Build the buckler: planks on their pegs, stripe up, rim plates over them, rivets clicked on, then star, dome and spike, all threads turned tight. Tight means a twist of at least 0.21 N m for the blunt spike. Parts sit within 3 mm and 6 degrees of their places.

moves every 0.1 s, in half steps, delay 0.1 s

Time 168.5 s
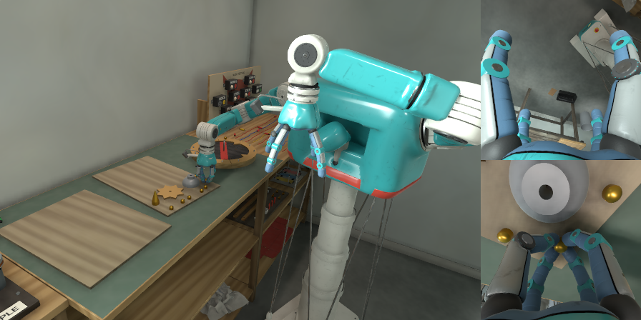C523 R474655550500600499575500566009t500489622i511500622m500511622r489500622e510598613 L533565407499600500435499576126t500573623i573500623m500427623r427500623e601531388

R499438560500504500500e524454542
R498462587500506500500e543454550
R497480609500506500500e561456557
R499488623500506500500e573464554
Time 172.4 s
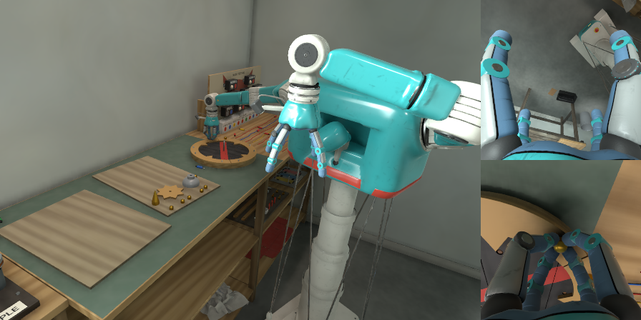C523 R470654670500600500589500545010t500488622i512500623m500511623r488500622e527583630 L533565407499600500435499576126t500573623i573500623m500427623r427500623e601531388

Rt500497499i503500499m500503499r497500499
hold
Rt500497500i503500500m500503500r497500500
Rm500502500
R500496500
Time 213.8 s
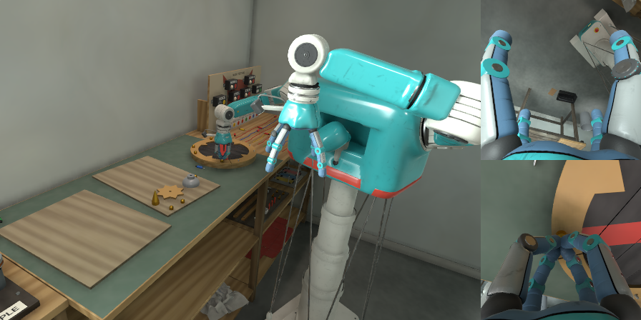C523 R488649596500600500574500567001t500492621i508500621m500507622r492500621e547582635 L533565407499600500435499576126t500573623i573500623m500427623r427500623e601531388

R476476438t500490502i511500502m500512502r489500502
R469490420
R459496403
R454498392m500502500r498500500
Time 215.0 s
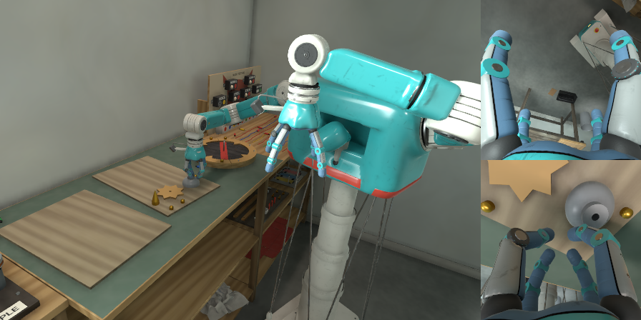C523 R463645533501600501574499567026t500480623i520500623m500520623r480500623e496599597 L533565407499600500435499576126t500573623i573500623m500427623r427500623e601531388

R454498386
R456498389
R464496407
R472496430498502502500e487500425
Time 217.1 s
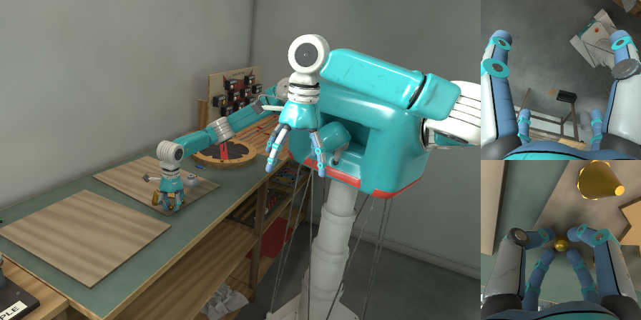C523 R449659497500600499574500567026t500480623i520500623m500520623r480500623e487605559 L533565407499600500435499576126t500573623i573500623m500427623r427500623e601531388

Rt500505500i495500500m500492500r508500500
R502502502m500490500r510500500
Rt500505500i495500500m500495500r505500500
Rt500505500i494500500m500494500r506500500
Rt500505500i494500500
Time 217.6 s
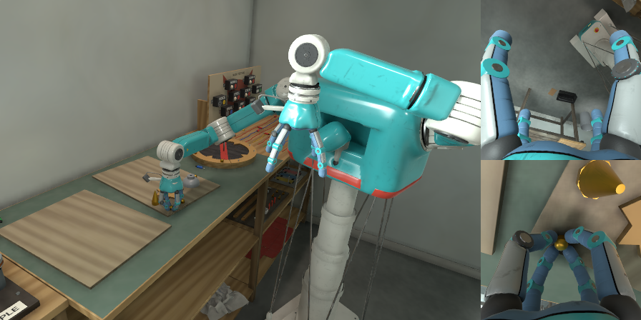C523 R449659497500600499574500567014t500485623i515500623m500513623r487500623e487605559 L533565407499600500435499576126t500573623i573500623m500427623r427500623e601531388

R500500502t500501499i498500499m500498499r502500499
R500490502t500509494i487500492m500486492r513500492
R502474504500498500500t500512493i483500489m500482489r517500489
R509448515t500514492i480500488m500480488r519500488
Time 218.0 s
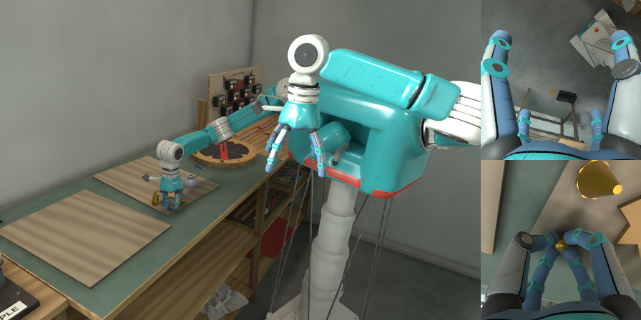C523 R449658497500600500574500567010t500487623i513500623m500511623r489500623e487604560 L533566407499600500435499576126t500573623i573500623m500427623r427500623e601531388

R521434532500496500500t500519488i473500481m500473480r526500481
R533448555500492500500t500519487i472500480m500472479r527500480e506494564
R545470576500488500500t500519487m500472478r527500479e519502583
R557486595500486500500t500519487m500472479
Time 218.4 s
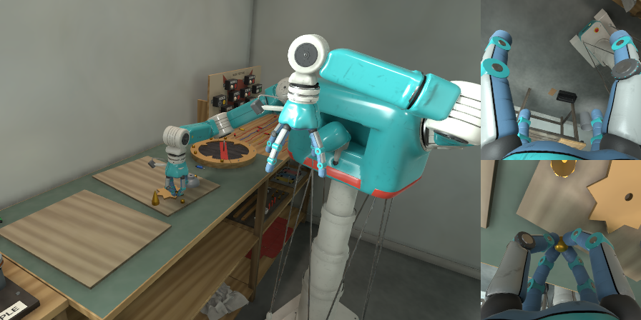C523 R454647506500600499571501571008t500488622i512500622m500510622r490500622e486602568 L533565407499600500435499576126t500573623i573500623m500427623r427500623e601531388

R562488609500484500500
R566490615502484498500
R568490614502484498500e552468618
R568490614500482500500e564460617
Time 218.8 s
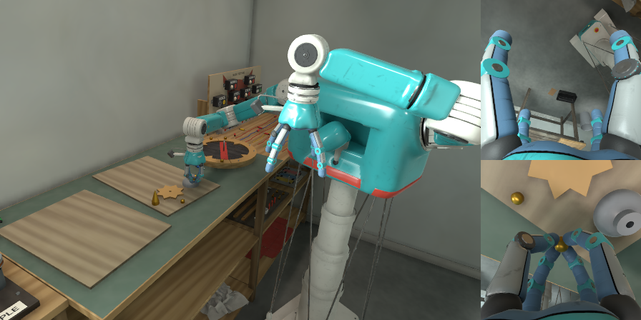C523 R467645529500600500563500578008t500489622i512500622m500510622r490500622e494599593 L533565407500600500435499576126t500573623i573500623m500427623r427500623e601531388

R568490614500482500500
R568490612500484498500
R566492609500484498500e596462590
R566494611502482498500e615478580
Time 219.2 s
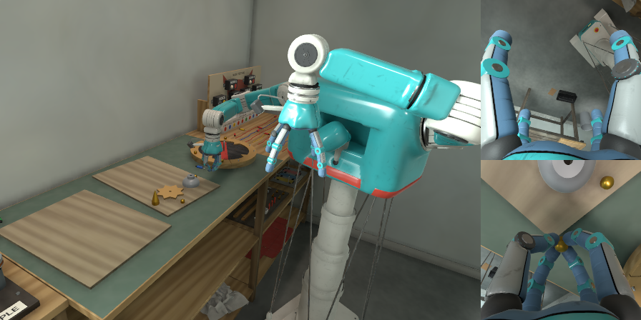C523 R481643553500600499552501585008t500489622i512500622m500510622r490500622e509587617 L533565407500600500435499576126t500573623i573500623m500427623r427500623e601531388

R566494617502484498500e627468575
R567492619502484500500e634456565
R568492616502484500500e647472547
R564490611502484500500e657506522
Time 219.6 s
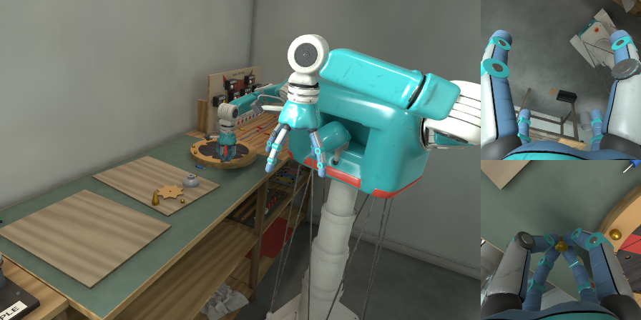C523 R495642578500600499541501591008t500489622i512500622m500510622r490500622e536581633 L533565407500600500435499576126t500573623i573500623m500427623r427500623e601531388

R557492603500484500500e654536497
R548494586502488500500e625544481
R536500563502492498500e586540476
R521512536502494498500e552542475
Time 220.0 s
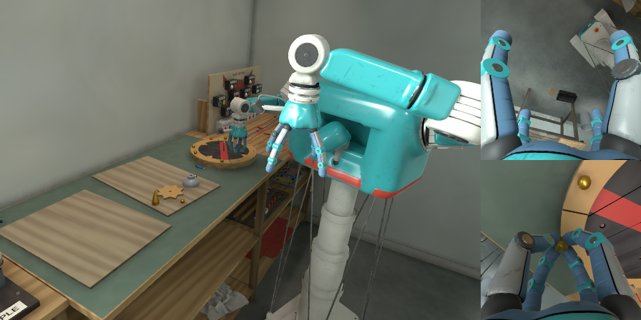C523 R506641598499600499533501595008t500489622i512500622m500510622r490500622e567585634 L533565407499600500435499576126t500573623i573500623m500427623r427500623e601531388

R510522517e525530482
R503516506500498500500
hold
hold
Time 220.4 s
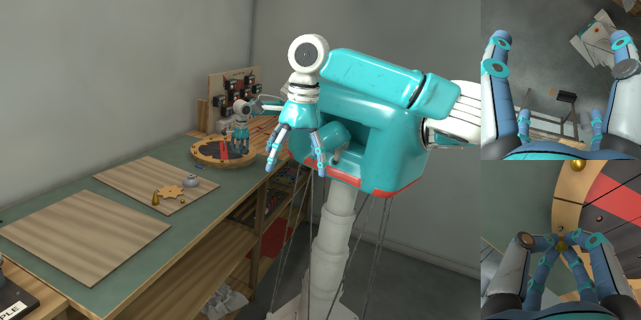C523 R508645602500600499530501595008t500489622i512500622m500510622r490500622e575591631 L533565407499600500435499576126t500573623i573500623m500427623r427500623e601531388

hold
R502508500
R502518500
R502524500502500500500
R502528500
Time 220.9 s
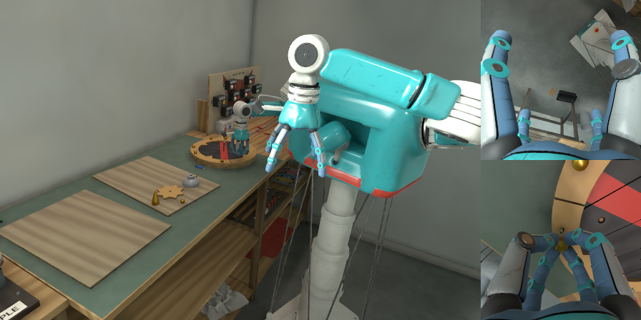C523 R508647602500600499530500595008t500489622i512500622m500510622r490500622e575592630 L533565407499600500435499576126t500573623i573500623m500427623r427500623e601531388

R502524500
R502518500
R500512500
R502510500t500519488i472500479m500472478r526500481
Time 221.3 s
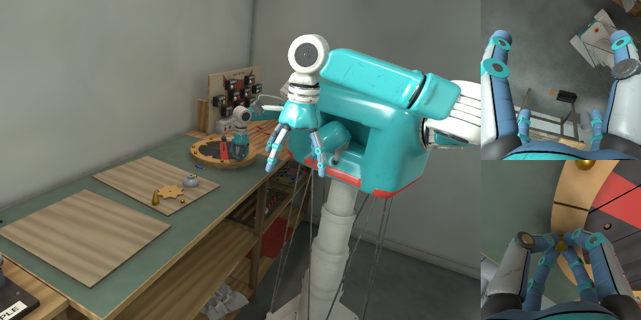C523 R509652602500600500530500595008t500489622i512500622m500510622r490500622e575594629 L533565407499600500435499576126t500573623i573500623m500427623r427500623e601531388

hold
hold
Rt500514492i478500486m500478485r521500487
Rt500505497i492500496m500492496r508500496
Rt500499500i501500500m500501500r499500500
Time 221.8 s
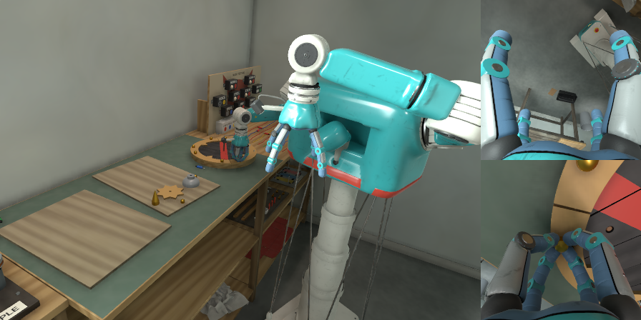C523 R509653602500600500530500595009t500488622i513500622m500510622r490500622e575594629 L533565407499600500435499576126t500573623i573500623m500427623r427500623e601531388

Rt500498500i502500500m500502500r498500500
Rt500497500i503500500m500503500r497500500
Rt500497500i503500500m500503500r497500500
Rt500497500m500503500r497500500
Rt500497500
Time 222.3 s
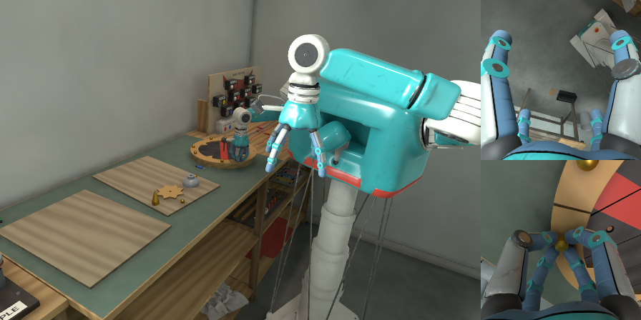C523 R509653601500600500530500595014t500485622i516500622m500513622r487500622e575594629 L533565407499600500435499576126t500573623i573500623m500427623r427500623e601531388

Ri502500500m500502500
R498496500t500498500i502500500m500502500
R498490500
R498486500m500502500r497500500
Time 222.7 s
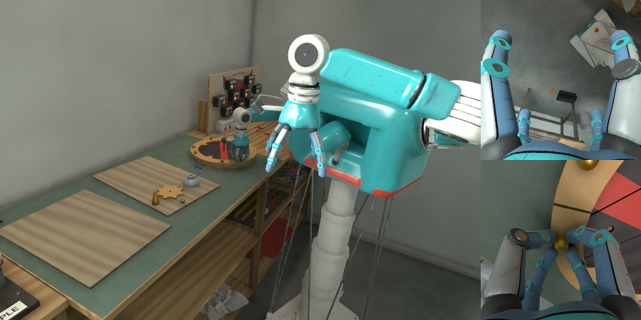C523 R509653601500600500530500595020t500483622i517500622m500516622r486500622e575594629 L533565407499600500435499576126t500573623i573500623m500427623r427500623e601531388

R500486500t500500501i500500501m500502501r497500501
R500490500t500500501i500500501m500502501r497500501
Rt500499501r498500501
hold
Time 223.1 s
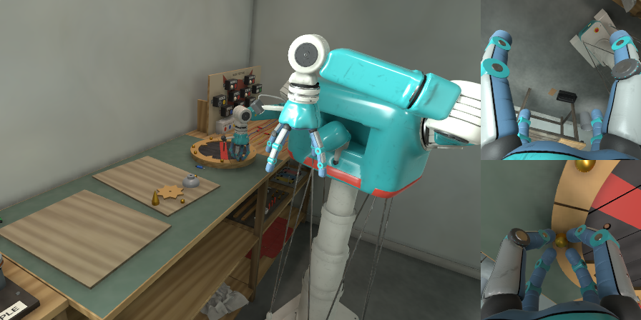C523 R508651601500600500530500595023t500482623i518500623m500518623r482500623e575594629 L533565407499600500435499576126t500573623i573500623m500427623r427500623e601531388

Ri501500500m500501500r499500500
Rt500504500i496500500m500496500r504500500
Ri495500500m500495500r505500500
Rt500505500
Rt500505500i495500500m500495500r505500500
Rt500504500i495500500m500495500r505500500
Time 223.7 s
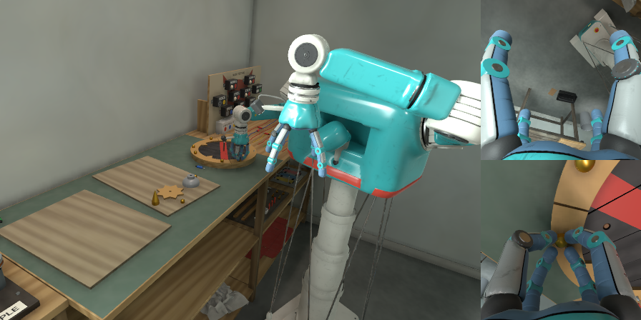C523 R508651601500600500530500595016t500485623i515500623m500514623r486500623e575593629 L533565407499600500435499576126t500573623i573500623m500427623r427500623e601531388

Rt500505500i495500500m500495500r505500500
Rt500499500i499500500r506500500
Rt500505497i490500495m500491495r509500495
Rt500506496i490500494m500491494
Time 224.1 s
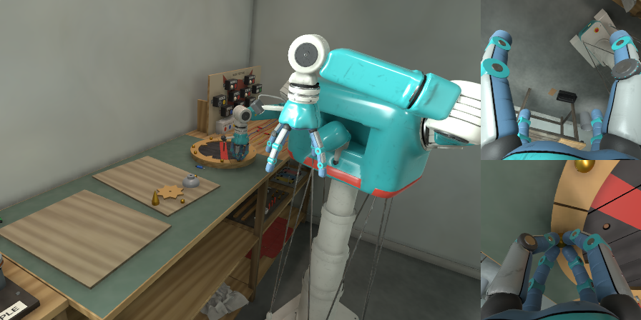C523 R508651601500600500530500595010t500488624i512500624m500512624r489500624e575593629 L533565407499600500435499576126t500573623i573500623m500427623r427500623e601531388

R500504500t500506497m500492495
R500510500
R500514500t500502499
R500518500
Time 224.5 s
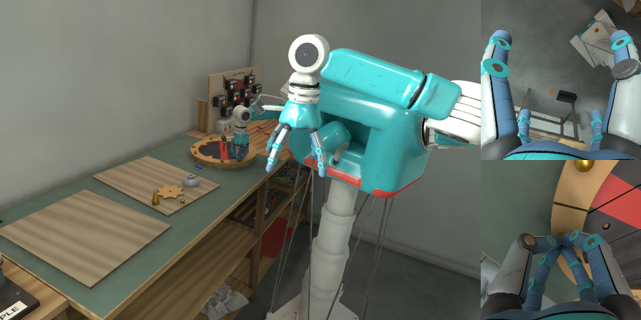C523 R508651602500600501530499595004t500492621i510500622m500509622r492500622e575593629 L533565407499600500435499576126t500573623i573500623m500427623r427500623e601531388

R500522500
R500526500
R500530500
R500534500
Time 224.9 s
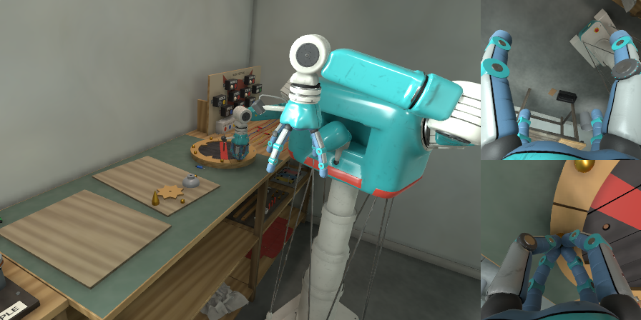C523 R508652602499600501530499595004t500492621i510500622m500509621r491500621e575594629 L534565407499600500435499576126t500573623i573500623m500427623r427500623e601531388

R498500502
hold
R498504500500500500500i493500497
hold
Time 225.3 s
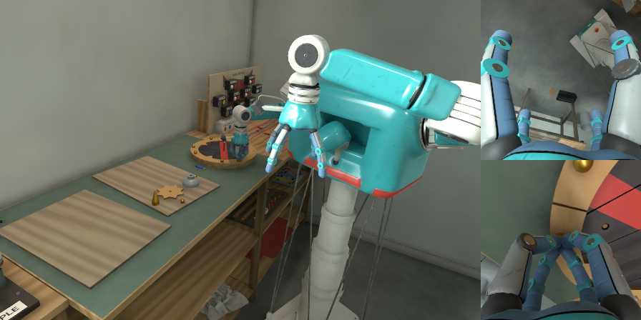C523 R508651602500600500530499595003t500492621i509500621m500508621r491500622e574593630 L533566407499600500435500576126t500573623i573500623m500427623r427500623e601531388

hold
hold
R502490498498500500500r506500497
R499476494496500498500t500498500i499500499m500500499r501500499
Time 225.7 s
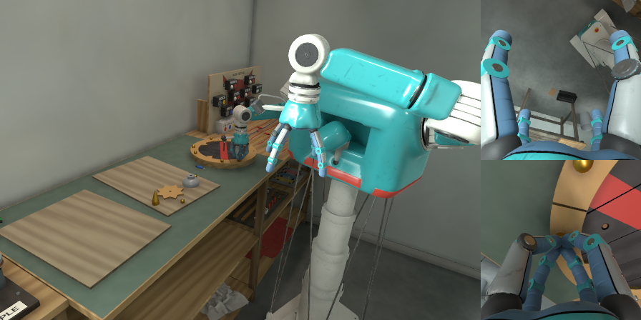C523 R508651602500600501530499595003t500492621i509500622m500508621r491500622e574593630 L533565407499600500435499576126t500573623i573500623m500427623r427500623e601531388

R488466477498496498500t500492502i507500501m500508501r492500501
R474464456498490500500t500489502i511500502m500512502r488500502
R460476431498484500500i510500502m500511502
R448492412500480500500i507500501e395534491
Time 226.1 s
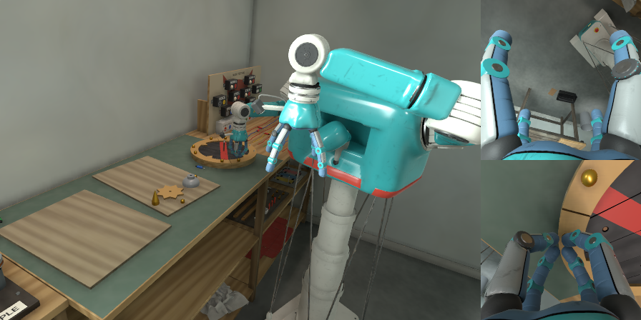C523 R506645597500600499527501596013t500486622i513500622m500512622r487500622e569592631 L533565407499600500435499576126t500573623i573500623m500427623r427500623e601531388

R439496397500478500500e370530483
R434496387500476500500t500499500e350508479
R431496382500474500500e340494466
R432498384500474500500e347488451
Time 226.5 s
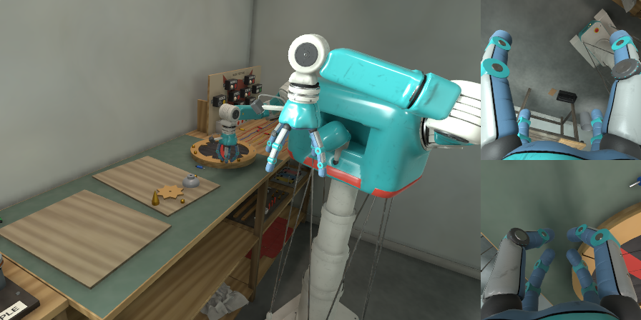C523 R493644575501600499510501599025t500481623i519500623m500519623r480500623e542597628 L533565407499600500435499576126t500573623i573500623m500427623r427500623e601531388

R430496384498474502500e364502432
R430496384498474502500e382518414
R431496382498474500500e389508405
R431496382498474500500e399502398
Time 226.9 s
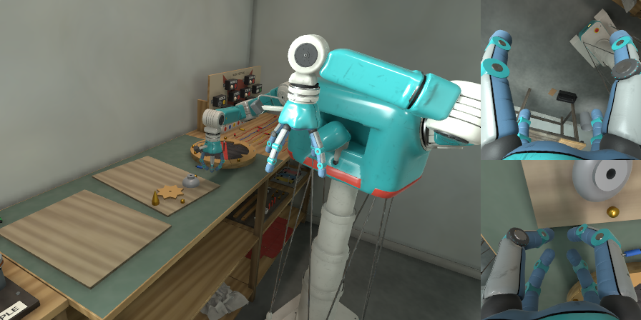C523 R478644550500600500491501600026t500480623i519500623m500520623r480500623e511598614 L533565407499600500435499576126t500573623i573500623m500427623r427500623e601531388

R430496384498474500500e416510391
R434496387498474500500e434516387
R443494401498478502500e451510398
R455496420498482502500e467504417
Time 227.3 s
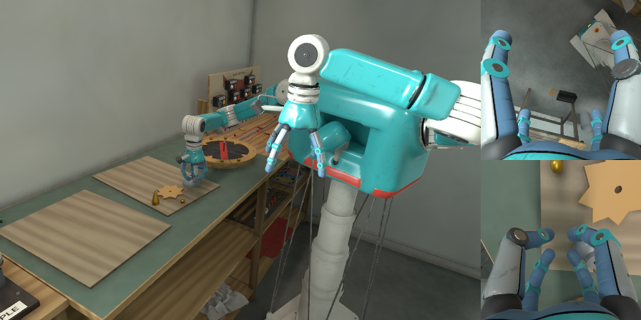C523 R463644525501600500471501596026t500480623i520500623m500520623r480500623e493599591 L533565407499600500435499576126t500573623i573500623m500427623r427500623e601531388

R472504450498488502500
R486510475
R495508492
hold
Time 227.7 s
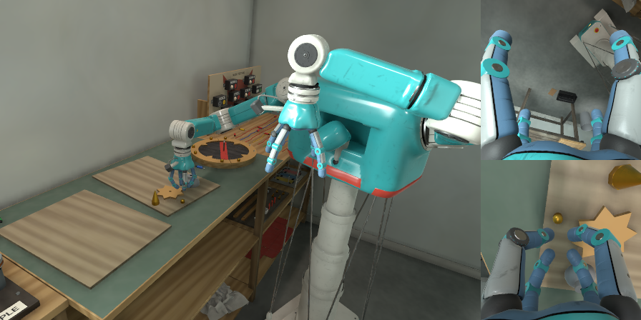C523 R456645512501600499462501593026t500480623i520500623m500520623r480500623e488600578 L533565407499600500435499576126t500573623i573500623m500427623r427500623e601531388

R502498500500498500500
hold
R502496502500500500500
hold
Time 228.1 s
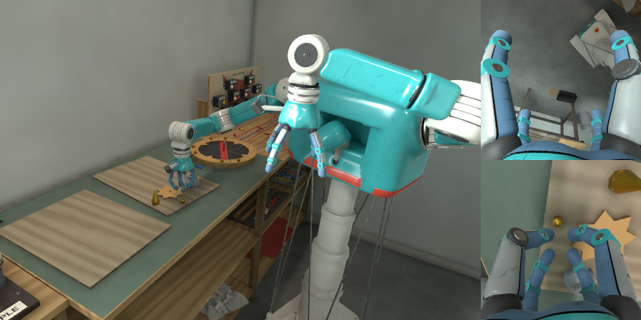C523 R456646512500600499462501592026t500480623i520500623m500520623r480500623e488600577 L533565407499600500435499576126t500573623i573500623m500427623r427500623e601531388

R500500502
R502512498
R504528496
R505540493502500502500
R505548493
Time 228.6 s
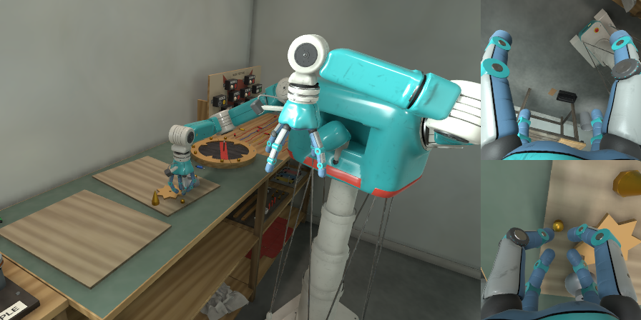C523 R456650511500600499462501592026t500480623i520500623m500520623r480500623e488601577 L533565407499600500435499576126t500573623i573500623m500427623r427500623e601531388

R504544496
R502532498
R502516500
hold
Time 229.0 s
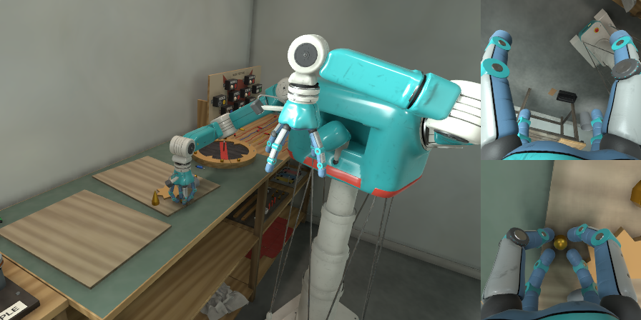C523 R457659510500600500462500592026t500480623i520500623m500520623r480500623e490604575 L533565407499600500435499576126t500573623i573500623m500427623r427500623e601531388

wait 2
R500500502t500508500i492500500m500492500r505500500
R500502502t500510500i490500500m500490500
Rt500505500i495500500m500495500
Rt500505500i495500500m500494500r505500500
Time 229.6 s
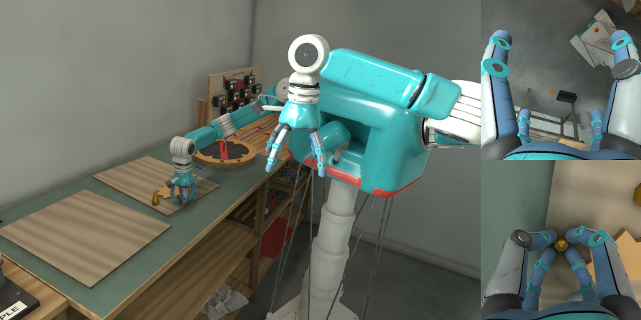C523 R457659510500600500462500592016t500486623i515500623m500515623r483500623e490605575 L533565407499600500435499576126t500573623i573500623m500427623r427500623e601531388

Rt500500499i500500499m500500499r505500500
R500500502t500501500i499500500m500499500r503500500
R500488502t500509495i487500493m500487493r511500494
R500470504t500516490i476500485m500476485r520500486
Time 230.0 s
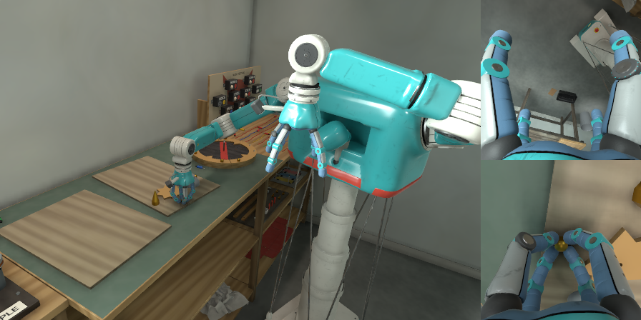C523 R457659510500600500462500592013t500487623i514500623m500514624r487500623e490605575 L533565407499600500435499576126t500573623i573500623m500427623r427500623e601531388

R505442514t500521486i470500478m500470478r527500479e495486516
R515428531500498500500i472500479m500472479r526500481e497480534
R524442562500496500500i471500478m500471478e508476564
R532468588500494500500e524476588
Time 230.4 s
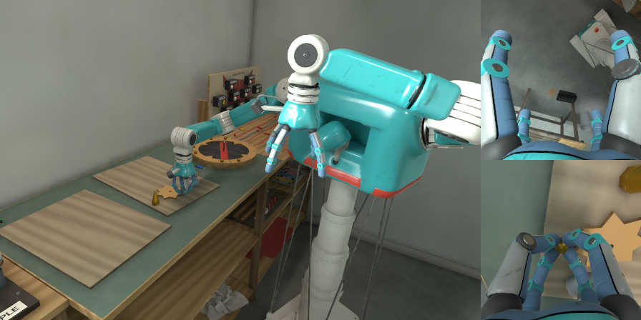C523 R458649513499600500461500592008t500490622i511500622m500512622r489500621e489601579 L533566407499600500435499576126t500573623i573500623m500427623r427500623e601531388

R540486609500494498500m500471479
R547494622500494498500
R547496626500492500500e564450617
R547496626500492500500e572442608
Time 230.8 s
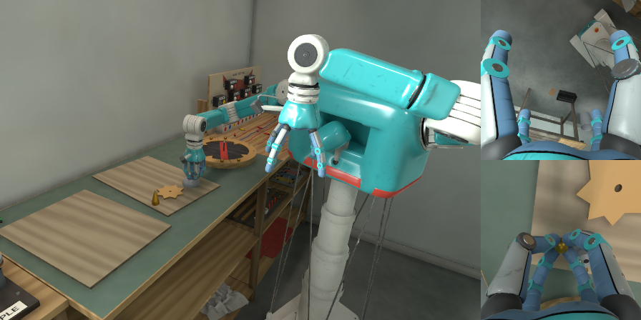C523 R465645535500600500458500591008t500490622i511500622m500512622r489500622e497594601 L533565407500600500435499576126t500573623i573500623m500427623r427500623e601531388

R547498626502492498500e579438599
R547500624502492498500e596464586
R545500625500494500500e611480575
R545500629500494500500e616476566
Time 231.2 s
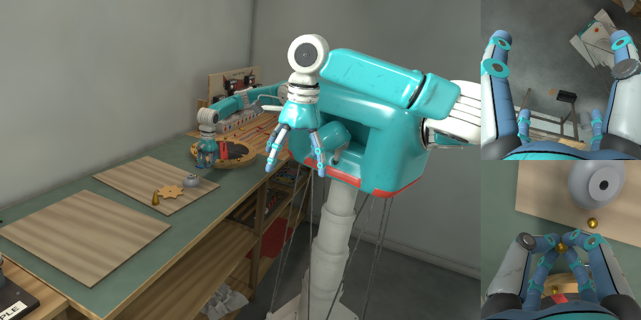C523 R475645562500600499452500588008t500490622i511500622m500512622r489500622e515583623 L533565407500600500435499576126t500573623i573500623m500427623r427500623e601531388

R547498622502494500500e609468553
R548498616502494500500e608476539
R554496608502494500500e621510524
R561494601502494500500e633542506
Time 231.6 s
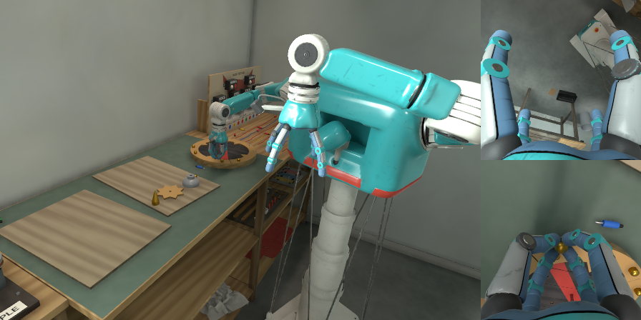C523 R485645589500600499449500586008t500490622i511500622m500512622r489500622e539578635 L533565407500600500435499576126t500573623i573500623m500427623r427500623e601531388

R574492592502494500500e633560484
R584490587502494500500e636558470
R594490588500494498500e633548458
R598488590500492498500e624530453
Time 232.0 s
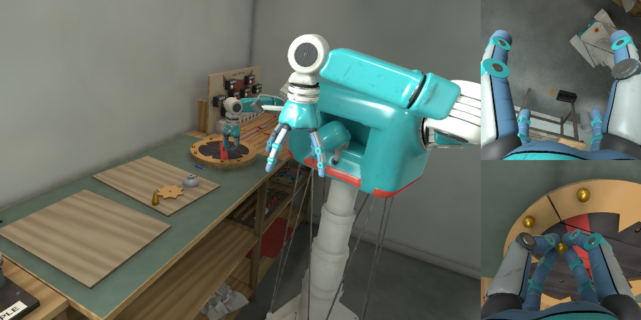C523 R500644609499600500445500584008t500490622i511500622m500512622r489500622e569589633 L533565407500600500435499576126t500573623i573500623m500427623r427500623e601531388

R596488588502492500500e608520448
R592490582502494500500e588518448
R576492568500494500500e562516456
R557496549e542502472
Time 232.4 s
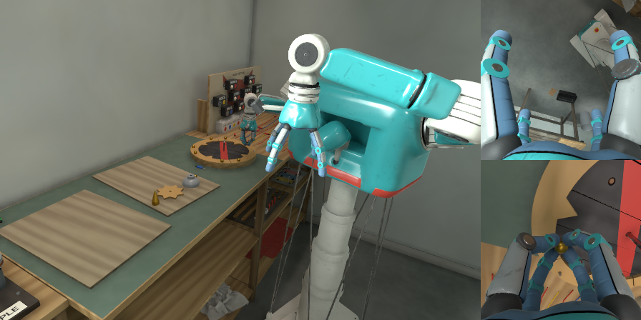C523 R521641628499600500441500581008t500490622i511500622m500511622r489500622e592594622 L533565407499600500435499576126t500573623i573500623m500427623r427500623e601531388

R533510529e523498484
R513522515502498498500e509504491
R505516506m501471479r525500483
R500504500m501471479
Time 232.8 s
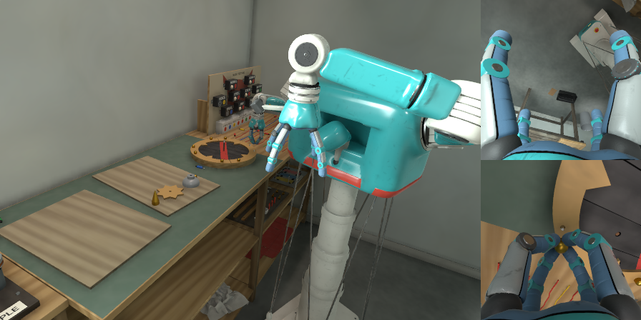C523 R529644635500600500439500580008t500490622i511500622m500511622r489500622e599595617 L533565407499600500435499576126t500573623i573500623m500427623r427500623e601531388

Rm501471479
Rm501471479
Rm501471479
Rm501471479
R500500500m501471479
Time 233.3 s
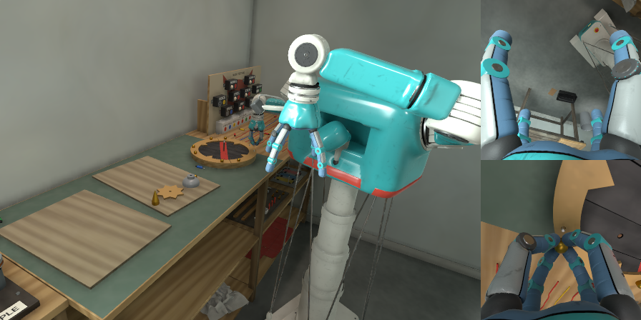C523 R529644635500600500439500579008t500490622i511500622m500511622r489500622e599595617 L533565407499600500435499576126t500573623i573500623m500427623r427500623e601531388

R500508500i471500478m501471479
R498516502m501471479
R496524502m502471479
R496530500500500502500m502471479
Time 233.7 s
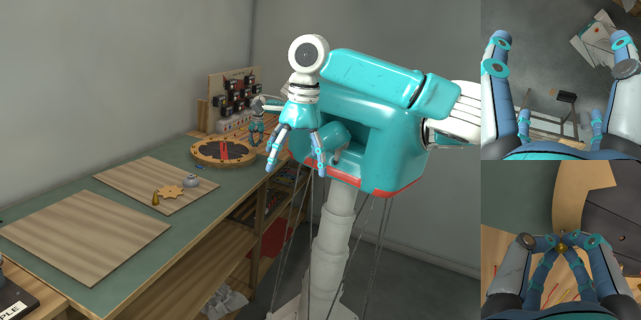C523 R529647636500600500439500579008t500490622i511500622m500511622r489500622e598596617 L533565407499600500435499576126t500573623i573500623m500427623r427500623e601531388

R498526500m502471479
R500518502m502471479
R500514502m502471479
R500512500m502471479
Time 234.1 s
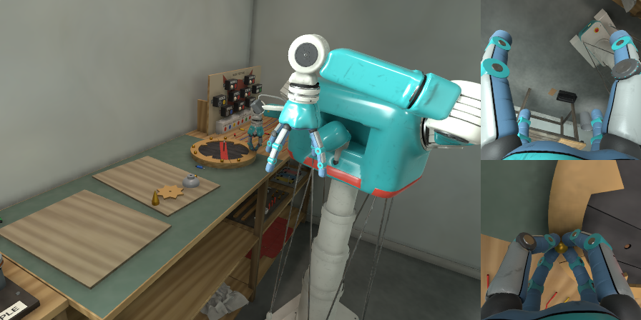C523 R528652635500600500439500579008t500490622i511500622m500511622r489500622e598598616 L533565407499600500435499576126t500573623i573500623m500427623r427500623e601531388

Rm502471479
Rm502471479
Rm502471479
Rm502471479r525500483
Rt500516490i476500483m502476484r521500487
Rt500506497i490500495m501490495r508500496
Rt500499500i501500500m500501500r499500500
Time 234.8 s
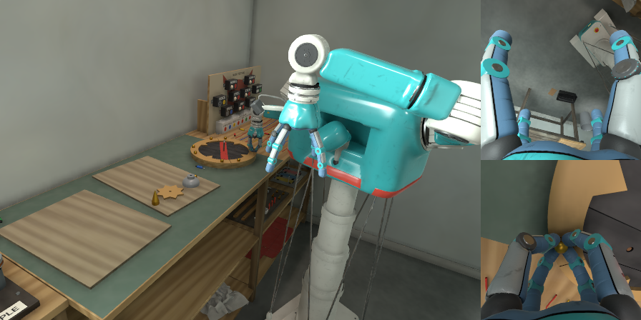C523 R528654635499600500439499579008t500490622i511500622m500511622r489500622e598599616 L533565407499600500435499576126t500573623i573500623m500427623r427500623e601531388

Rt500498500i502500500m500502500r498500500
Rt500497500i503500500m500503500r497500500
Rt500497500i503500500m500503500r497500500
Rt500497500i503500500
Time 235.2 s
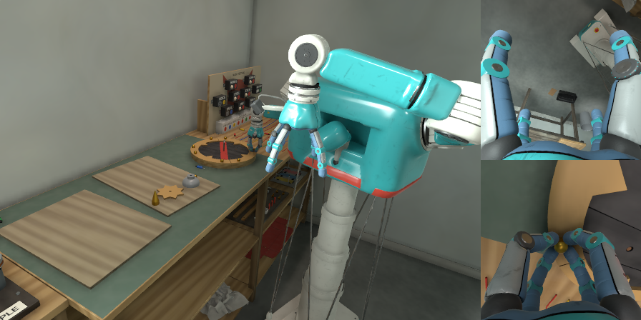C523 R528654635499600500439499579013t500487622i513500622m500514623r486500622e598599616 L533565407499600500435499576126t500573623i573500623m500427623r427500623e601531388

Rt500497500i503500500m500503500r499500500
hold
R500496500t500498500i502500500
R500490500m500501500
R500486502r499500500
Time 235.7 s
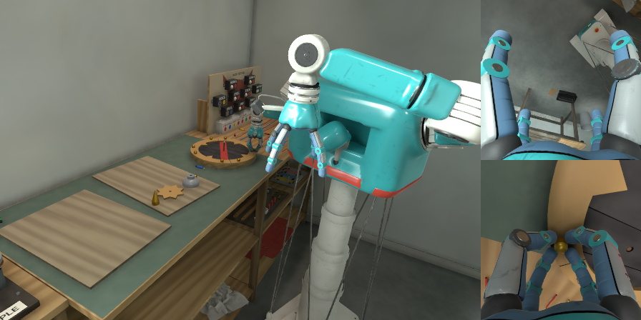C523 R528654635499600500439500579019t500484622i516500622m500517622r485500622e598599616 L533565407499600500435499576126t500573623i573500623m500427623r427500623e601531388

R500486502t500499501i501500501r498500501e498502500
Ri501500501m500501501
Rt500499501r498500501
R502498500
